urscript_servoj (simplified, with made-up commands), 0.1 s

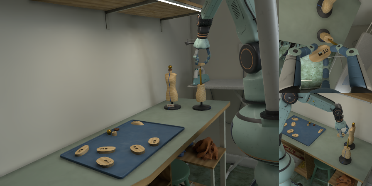R joints 49 16 98 9 46 48, 369 -399 325, 20 -18 -96, -22 -97 13, 42, tips 0 -33 147, 20 11 144, -27 17 147. Torso joints 295. Base. Camera -129 949 419, 58 -79 -19, -81 -58 -9
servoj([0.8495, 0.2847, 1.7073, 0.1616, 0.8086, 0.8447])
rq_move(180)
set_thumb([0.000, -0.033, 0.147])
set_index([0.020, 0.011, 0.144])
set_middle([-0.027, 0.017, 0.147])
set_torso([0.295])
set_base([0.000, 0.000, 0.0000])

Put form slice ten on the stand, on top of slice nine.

servoj([0.8713, 0.3054, 1.6668, 0.1532, 0.8221, 0.8558])
rq_move(207)
set_thumb([0.000, -0.025, 0.144])
set_index([0.019, 0.011, 0.144])
set_middle([-0.021, 0.008, 0.145])
